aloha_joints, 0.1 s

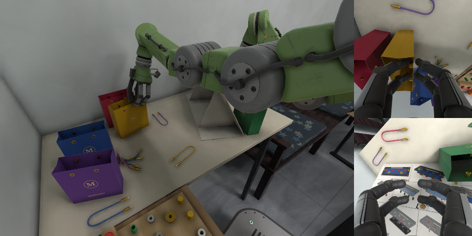R joints 10 -17 59 89 116 154 -35, 493 -266 174, 29 -3 -96, -74 63 -24, 21, tips 18 -20 130, 18 16 129, -18 16 129, -18 -16 129. L joints -13 53 16 31 113 128 141, 681 151 147, 1 35 -94, -100 4 1, 10, tips 19 12 147, 18 -15 146, -18 -13 147, -18 13 147. Torso joints 694. Base. Camera 121 450 509, 59 -55 -59, -69 -72 -2
[-0.222, 0.923, 0.273, 0.536, 1.979, 2.240, 2.454, 0.08, 0.019, 0.012, 0.147, 0.018, -0.015, 0.146, -0.018, -0.013, 0.147, -0.018, 0.013, 0.147, 0.175, -0.291, 1.032, 1.560, 2.026, 2.682, -0.611, 0.16, 0.018, -0.020, 0.130, 0.018, 0.016, 0.129, -0.018, 0.016, 0.129, -0.018, -0.016, 0.129, 0.694, 0.000, 0.000, 0.000]

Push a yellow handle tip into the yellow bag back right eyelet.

[-0.221, 0.923, 0.259, 0.541, 1.991, 2.224, 2.466, 0.02, 0.019, 0.007, 0.147, 0.018, -0.011, 0.146, -0.018, -0.008, 0.147, -0.018, 0.008, 0.147, 0.074, -0.428, 1.130, 1.649, 1.936, 2.752, -0.578, 0.08, 0.018, -0.014, 0.128, 0.018, 0.008, 0.126, -0.018, 0.008, 0.126, -0.018, -0.008, 0.126, 0.694, 0.000, 0.000, 0.000]
